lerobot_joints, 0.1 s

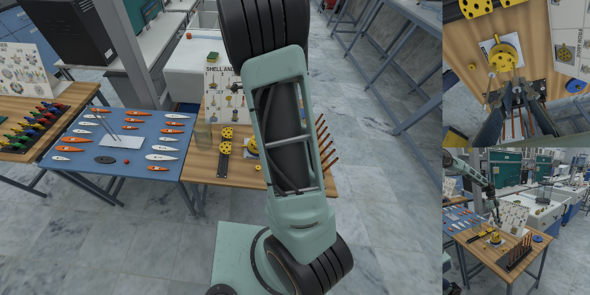R joints -36 36 -30 95 -3 57 -79, 538 29 187, 0 -35 -94, 100 1 0, 18. Torso joints 378. Base. Camera -8 144 704, 58 7 -81, 12 -99 0
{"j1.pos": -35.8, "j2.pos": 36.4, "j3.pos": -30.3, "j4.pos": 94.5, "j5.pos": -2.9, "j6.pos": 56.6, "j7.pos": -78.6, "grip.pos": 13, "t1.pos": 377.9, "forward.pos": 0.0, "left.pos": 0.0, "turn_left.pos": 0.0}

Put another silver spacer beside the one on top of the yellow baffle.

{"j1.pos": -35.2, "j2.pos": 40.0, "j3.pos": -29.4, "j4.pos": 96.3, "j5.pos": -1.7, "j6.pos": 51.4, "j7.pos": -78.1, "grip.pos": 6, "t1.pos": 378.1, "forward.pos": 0.0, "left.pos": 0.0, "turn_left.pos": 0.0}
